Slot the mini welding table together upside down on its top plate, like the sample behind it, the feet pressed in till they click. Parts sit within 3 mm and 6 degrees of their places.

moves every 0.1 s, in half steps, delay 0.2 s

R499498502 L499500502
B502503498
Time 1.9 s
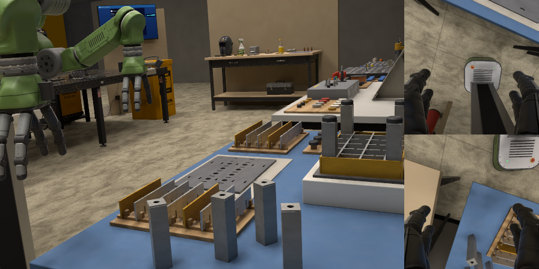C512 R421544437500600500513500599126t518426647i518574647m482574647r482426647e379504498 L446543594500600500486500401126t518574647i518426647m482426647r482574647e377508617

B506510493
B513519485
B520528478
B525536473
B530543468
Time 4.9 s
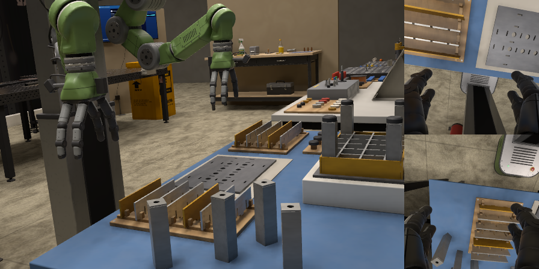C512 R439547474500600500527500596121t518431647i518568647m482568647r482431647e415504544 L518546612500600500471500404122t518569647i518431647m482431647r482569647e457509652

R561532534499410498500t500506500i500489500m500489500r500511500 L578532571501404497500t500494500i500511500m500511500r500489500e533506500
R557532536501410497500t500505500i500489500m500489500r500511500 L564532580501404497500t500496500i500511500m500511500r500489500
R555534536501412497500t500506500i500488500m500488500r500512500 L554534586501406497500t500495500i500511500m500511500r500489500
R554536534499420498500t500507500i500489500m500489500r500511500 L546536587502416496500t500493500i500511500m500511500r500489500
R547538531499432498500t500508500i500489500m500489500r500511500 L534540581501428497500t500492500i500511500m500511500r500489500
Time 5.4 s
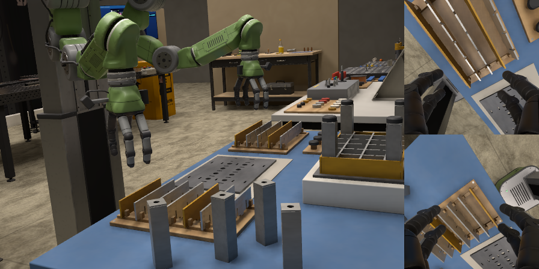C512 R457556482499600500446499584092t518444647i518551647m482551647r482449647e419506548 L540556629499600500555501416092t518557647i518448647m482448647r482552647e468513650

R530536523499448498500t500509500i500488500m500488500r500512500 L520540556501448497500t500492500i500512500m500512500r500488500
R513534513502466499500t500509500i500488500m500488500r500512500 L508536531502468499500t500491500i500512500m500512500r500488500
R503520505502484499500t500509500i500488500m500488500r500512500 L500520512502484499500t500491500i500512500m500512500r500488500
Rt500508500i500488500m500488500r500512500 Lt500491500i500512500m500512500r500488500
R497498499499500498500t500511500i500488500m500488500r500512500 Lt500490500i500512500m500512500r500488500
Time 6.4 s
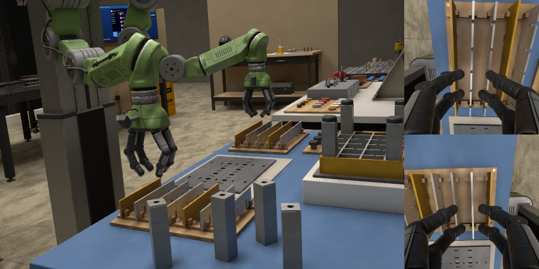C512 R466566488500600500411500546028t518473647i518517647m482517647r482483647e420510550 L547566644500600500589500454029t518528647i518482647m482482647r482518647e472521653

Rt500504498i500490497m500490497r500510497 Lt500495498i500511497m500511497r500489497
Rt500513494i500477489m500477489r500523489 L498522504t500486493i500524489m500524489r500476489
Rt500502500i500498499m500498499r500502499 L499560506t500496499i500505498m500505498r500495498
Rt500509498i500493497m500493497r500508497 L501566504499502498500t500500502i500493502m500494502r500506502
Ri500498499m500493497r500507497 L499544503
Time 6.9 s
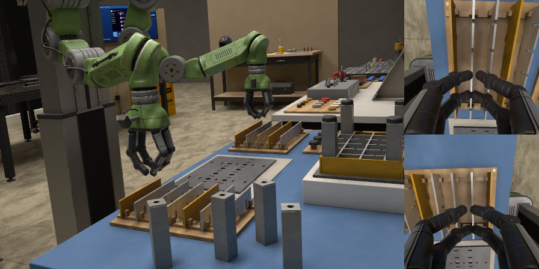C512 R466566488500600500411500546000t518488644i518502642m482506644r482494644e420510550 L547570645499600500589501454000t518511644i518498642m482494644r482506644e472522653

Rt500497502i500508503m500505502r500495502 L498524501
Rt500496502i500509503m500507502r500493502 L498514501
L498508501
Rr500496501
Ri500502501
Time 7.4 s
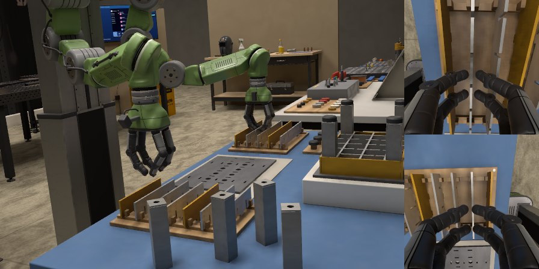C512 R466566488500600500411500546006t518487646i518510646m482511646r482490646e420510550 L547580645500600500588500453010t518513647i518487646m482488646r482512646e471526653

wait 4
L497498502
hold
hold
Lt500499499
L498500501t500494499i500504500m500504500r500496500
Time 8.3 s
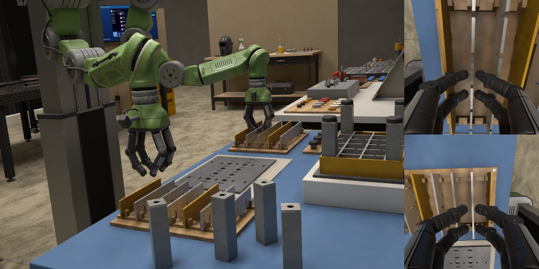C512 R466566488500600500411500546010t518487646i518513647m482513646r482487646e420510550 L547580645500600500588500453010t518513647i518487646m482488646r482512646e470527653

L500502500t500495500
L500502500m500504500r500496500
Lt500496500i500504500m500505500r500495500
Lt500501500i500501500m500499500
Lt500494497i500509496m500509496r500491496
L498496501t500481489i500527484m500527483r500474483
L498486501t500470480i500540470m500541469r500460468
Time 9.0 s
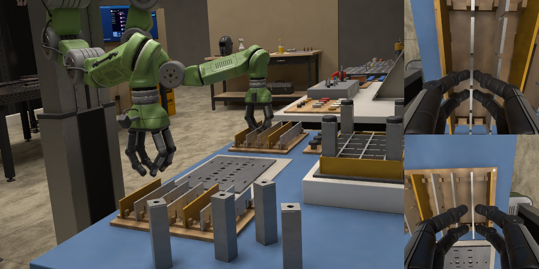C512 R466566488500600500411500546010t518487646i518513647m482513646r482487646e420510550 L547580645500600500588500453002t518508647i518491647m482491647r482508647e471527653

L497462499t500469478i500543466m500543465r500458465
L494442494t500470479m500543466
L482432469r500459467
L466434441i500542467m500542467
L452450417
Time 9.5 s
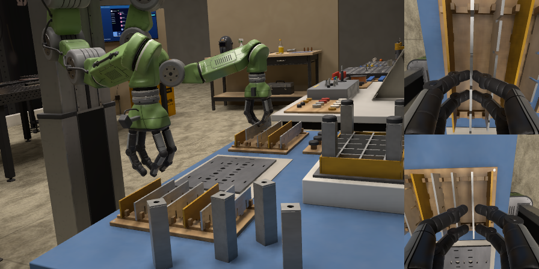C512 R466566488500600500411500546010t518487646i518513647m482513646r482487646e420510550 L547574645500600500588500453000t518506645i518493645m482493645r482506645e471525653

L443468399
L437484390
L439492389
L439496389
L437498390
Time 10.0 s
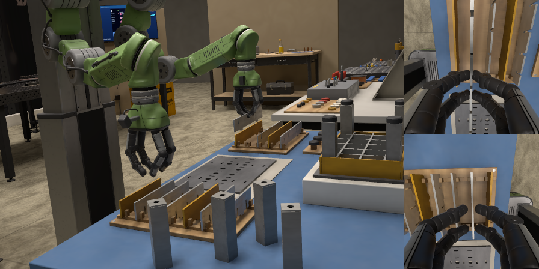C512 R466566488500600500411500546010t518487646i518513647m482513646r482487646e420510550 L534563622501600500588499453000t518506645i518493645m482493645r482506645e465522650

L436498389e504498473
L436498389e507494467
L436498389498500501500
L436504389
L437514390
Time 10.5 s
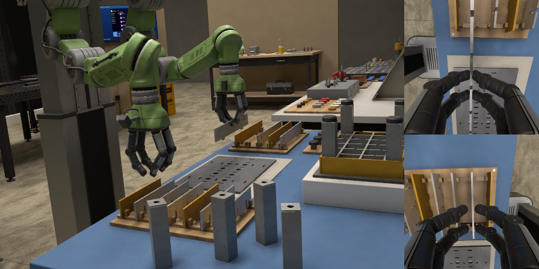C512 R466566488500600500411500546010t518487646i518513647m482513646r482487646e420509550 L517563592501600501588500453000t518506645i518493645m482493645r482506645e465522644

L440526398
L452546419
L466560445
L482556473
L494544494
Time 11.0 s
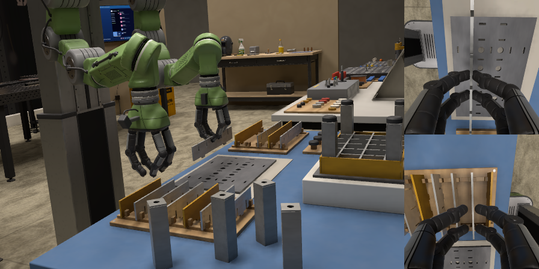C512 R466566488500600500411500546010t518487646i518513647m482513646r482487646e420509550 L502570564500600502588500453000t518506645i518493645m482493645r482506645e467525630

L499524503
L499506503
hold
hold
L498498501
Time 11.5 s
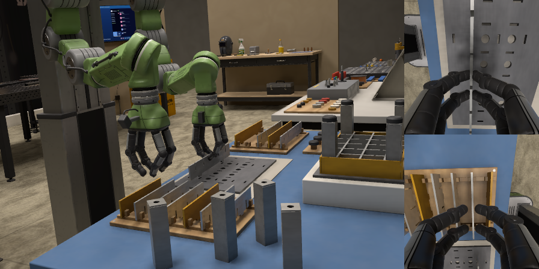C512 R466566488500600500411500546010t518487646i518513647m482513646r482487646e420509550 L500580561500600500588500453000t518506645i518493645m482493645r482506645e466528629

L498500501502500503500
L498502501
L499504503
L501504502
L504500499
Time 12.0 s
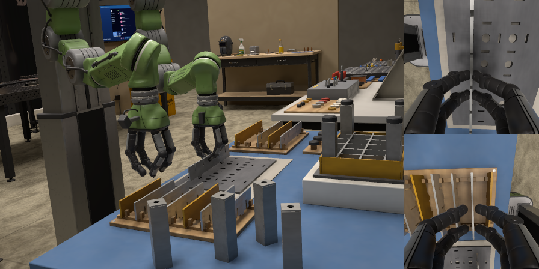C512 R466566488500600500411500546010t518487646i518513647m482513646r482487646e420509550 L500581561499600501588502453000t518506645i518493645m482493645r482506645e467528629

L504500499
hold
L499498503
L496500505
L495502503
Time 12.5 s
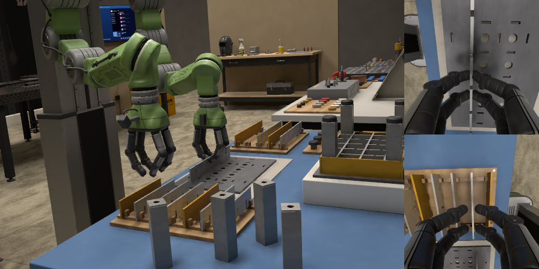C512 R466566488500600500411500546010t518487646i518513647m482513646r482487646e420509550 L500582560498600502588502453000t518506645i518493645m482493645r482506645e467528628

L497506502
R498498504 L499506503
Lt500471480i500542466r500460468
hold
hold
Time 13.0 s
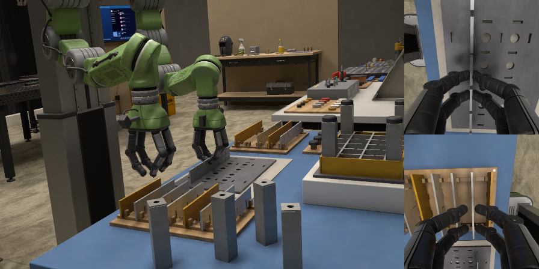C512 R466566488500600500411500546010t518487646i518513647m482513646r482487646e420509550 L500583560499600501588502453000t518505645i518493645m482493645r482506645e467528629

L499498503t500476484i500536474m500536475r500466476
Lt500490495i500516493m500515493r500485493
L499496503t500501500i500500501m500500501r500500501
L498492504t500501500i500499500m500499500r500501500
L498474504t500501499i500498499m500499499r500501499
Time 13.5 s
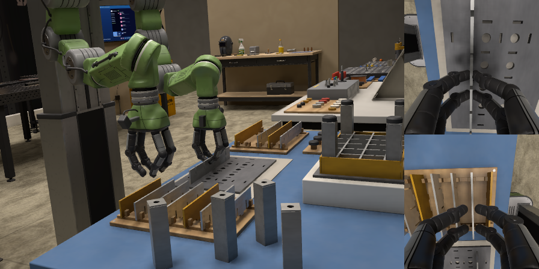C512 R466566488500600500411500546010t518487646i518513647m482513646r482487646e420509550 L500583560499600501588502453000t518506645i518492645m482493645r482506645e467528629

L504454509t500501500i500499499m500499499r500501499
L520450535t500501499
L540458560t500503501i500498501m500497501r500503501
L557472582t500503501i500498501m500497501r500503501
L568484599i500498501r500503501
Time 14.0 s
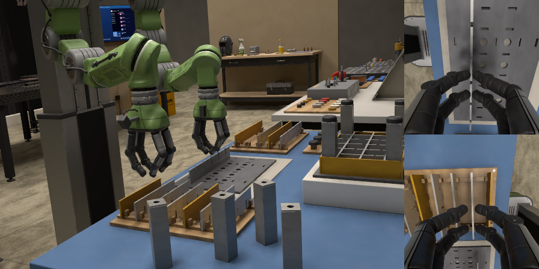C512 R466566488500600500411500546010t518487646i518513647m482513646r482487646e420509550 L502575563499600501588501453002t518509645i518490645m482491645r482509646e467526630

L570492607t500502501i500498501
L570496607m500499500r500502500
L572498606502498499500i500499500
L571500604t500501500
L569502605501500497500
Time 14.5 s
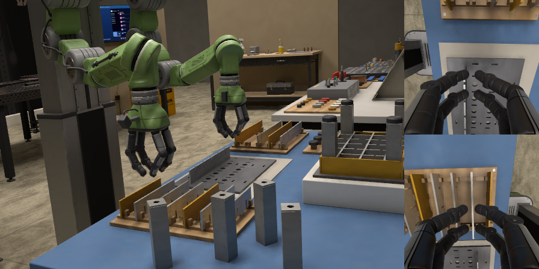C512 R466566488500600500411500546010t518487646i518513647m482513646r482487646e420509550 L519570589498600500588502453008t518512646i518488647m482488646r482512647e467525641

L570502607
L570500607
L572502606
L570506602
L567510597
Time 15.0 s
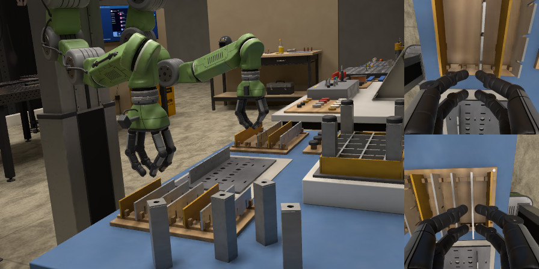C512 R466566488500600500411500546010t518487646i518513647m482513646r482487646e420509550 L539570616499600500589501454009t518513646i518487646m482488646r482513646e471524647

L553516580
L538524561
L519528533501500497500
L506530513
L499526503
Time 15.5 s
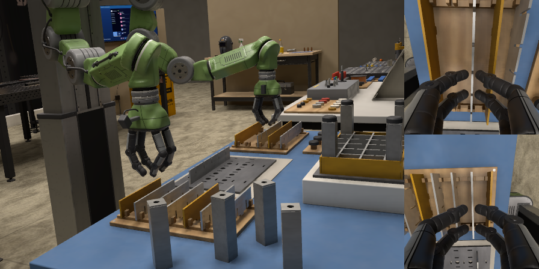C512 R466566488500600500411500546010t518487646i518513647m482513646r482487646e420509550 L555574639499600500589501454009t518513646i518487646m482488646r482513646e480523651

L497518499
L497508499
L498502501
hold
hold
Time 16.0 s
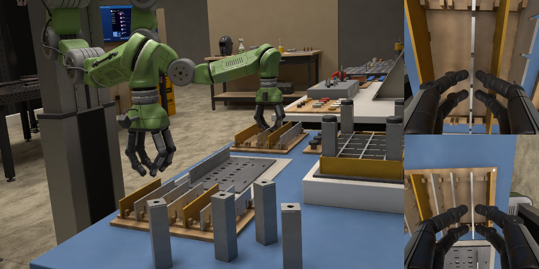C512 R466566488500600500411500546010t518487646i518513647m482513646r482487646e420509550 L556580640500600500589500454009t518513646i518487646m482488646r482513646e480525651

L498500501t500498500i500502500m500502500r500498500
L498502501t500496500i500505500m500504500r500496500
Lt500496500r500496500
Lt500496500i500505500m500504500r500495500
Lt500495500i500505500m500504500r500495500
Lt500501500i500500499m500499500r500498500
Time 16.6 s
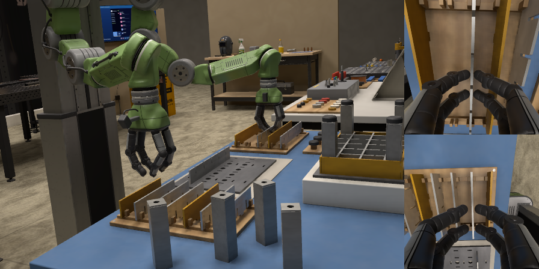C512 R466566488500600500411500546010t518487646i518513647m482513646r482487646e420509550 L556580641500600500589500454003t518510646i518491647m482490646r482510646e480525651

L498494501t500488494i500519490m500518491r500483491
L498486501t500476485i500535476m500534477r500467477
L499464498t500468477i500545463m500544464r500457463
L496444493t500469478i500543465m500542466r500458465
L482434469m500541467r500458467
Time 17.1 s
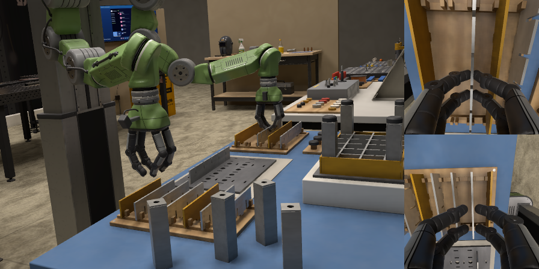C512 R466566488500600500411500546010t518487646i518513647m482513646r482487646e420509550 L556579641500600500589500454000t518507646i518493646m482493645r482507646e480525651

L466434441t500470479r500459467
L453448414
L446468397
L442484390
L440492386
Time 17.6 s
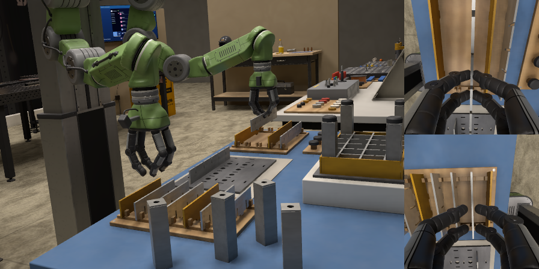C512 R466566488500600500411500546010t518487646i518513647m482513646r482487646e420509550 L548564626500600500589500454000t518506645i518493646m482493645r482506645e477521648

L440496386
L439496389
L439496389
L441498388
L440500386
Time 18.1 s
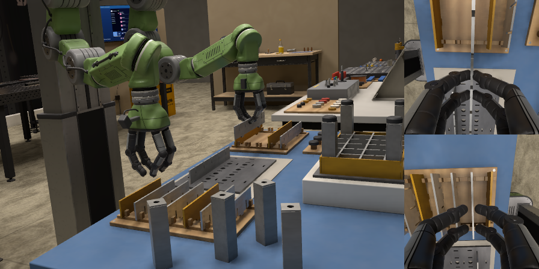C512 R466566488500600500411500546010t518487646i518513647m482513646r482487646e420509550 L532563596500600501589500454000t518506645i518493646m482493645r482506645e473522641

L439504389
L440514391497498499500
L443526396
L455544417
L468560444
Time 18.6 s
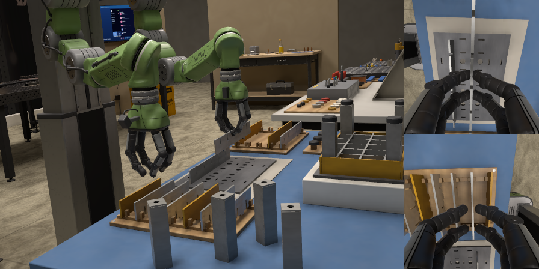C512 R466566488500600500411500546010t518487646i518513647m482513646r482487646e420509550 L516566565500600501589500454000t518506645i518493646m482494645r482506645e473522628

L482558473
L494544494497500499500
L499524503
hold
hold
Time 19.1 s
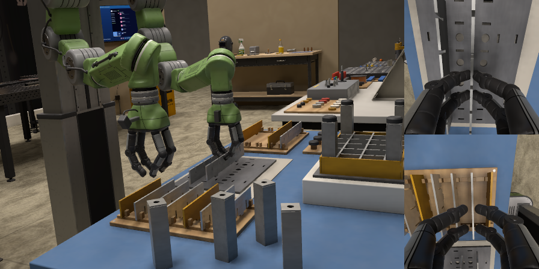C512 R466566488500600500411500546010t518487646i518513647m482513646r482487646e420509550 L511580555500600501589501454000t518506645i518493646m482493645r482506645e473525621

hold
hold
L498500504501500502500
L498502504
L498504504499502503500
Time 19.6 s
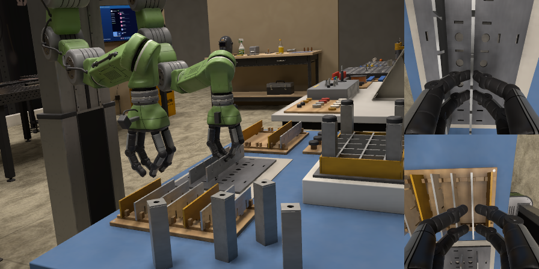C512 R466566488500600500411500546010t518487646i518513647m482513646r482487646e420509550 L511580555500600500589500454000t518506645i518493646m482494645r482506645e473526621

L499504503
L503500501500500500500
L504500499
L504498499
L501498502
